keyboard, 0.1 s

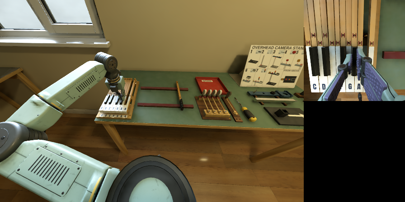R -189 443 458, 2 99 17, 100 -1 -4, 9. Camera 519, 0 73 69, 100 0 0

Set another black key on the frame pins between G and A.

> z15
